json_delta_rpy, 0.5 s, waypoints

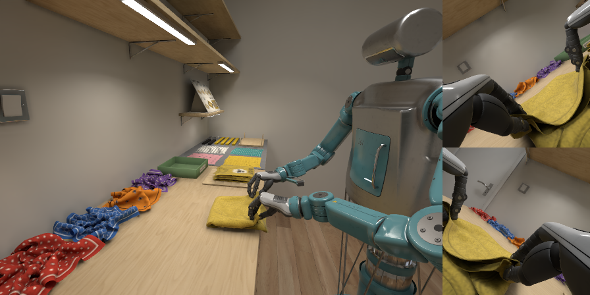R 505 -78 834, 53 29 -80, 79 18 59, 0, tips 15 35 126, 20 50 125, 4 52 126. L 503 81 834, 52 -29 -80, -80 17 -58, 0, tips 15 -37 126, 21 -51 126, 4 -51 126. Base. Camera 549 762 1220, 10 -97 -22, -99 -11 1

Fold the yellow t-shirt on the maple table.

{"right": {"position": {"x": -4.0, "y": 0.5, "z": -10.2}, "rotation": {"roll": 0.0, "pitch": -0.2, "yaw": -0.1}, "thumb": {"thumb_x": 2.7, "thumb_y": 23.3, "thumb_z": -8.1}, "index": {"index_x": -0.8, "index_y": -11.9, "index_z": -4.8}, "middle": {"middle_x": 0.5, "middle_y": -4.7, "middle_z": -2.5}}, "left": {"position": {"x": -3.3, "y": 0.2, "z": -9.9}, "rotation": {"roll": -0.1, "pitch": -1.1, "yaw": 0.0}, "thumb": {"thumb_x": 2.1, "thumb_y": -22.2, "thumb_z": -7.9}, "index": {"index_x": -1.5, "index_y": 14.4, "index_z": -5.1}, "middle": {"middle_x": 0.6, "middle_y": 6.7, "middle_z": -3.3}}, "base": {"forward": -0.1, "left": 0.0, "turn_left": 0.0}}
